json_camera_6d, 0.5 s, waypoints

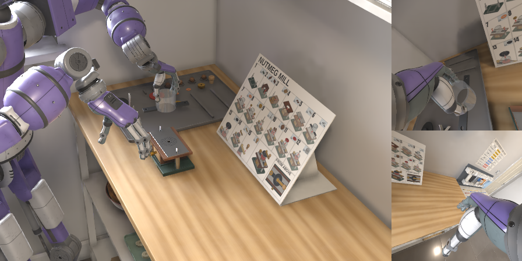R -167 32 1451, 0 85 53, 93 19 -30, 96, tips 15 -12 123, 21 106 124, 4 106 125, -13 107 122. L -98 -120 2044, 1 85 53, -65 41 -64, 60, tips 16 -9 124, 24 -83 125, 6 -84 125, -10 -43 56. Base. Camera 1120, 0 -84 -54
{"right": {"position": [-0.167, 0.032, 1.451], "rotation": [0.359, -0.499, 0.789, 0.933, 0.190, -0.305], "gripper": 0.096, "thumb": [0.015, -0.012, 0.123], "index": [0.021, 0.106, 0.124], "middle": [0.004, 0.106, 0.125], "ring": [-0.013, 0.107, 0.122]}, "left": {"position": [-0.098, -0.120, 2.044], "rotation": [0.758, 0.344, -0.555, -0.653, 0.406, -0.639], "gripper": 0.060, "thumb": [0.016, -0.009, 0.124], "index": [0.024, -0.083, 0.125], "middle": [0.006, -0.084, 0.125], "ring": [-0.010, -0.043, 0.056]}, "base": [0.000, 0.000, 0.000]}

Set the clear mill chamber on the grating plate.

{"right": {"position": [-0.167, 0.032, 1.451], "rotation": [0.359, -0.500, 0.788, 0.933, 0.188, -0.306], "gripper": 0.096, "thumb": [0.015, -0.012, 0.123], "index": [0.021, 0.106, 0.124], "middle": [0.004, 0.106, 0.125], "ring": [-0.013, 0.107, 0.122]}, "left": {"position": [-0.093, -0.105, 1.969], "rotation": [0.229, 0.512, -0.828, -0.973, 0.126, -0.191], "gripper": 0.045, "thumb": [0.016, -0.027, 0.122], "index": [0.023, -0.073, 0.125], "middle": [0.006, -0.076, 0.124], "ring": [-0.010, -0.042, 0.056]}, "base": [0.000, 0.000, 0.000]}
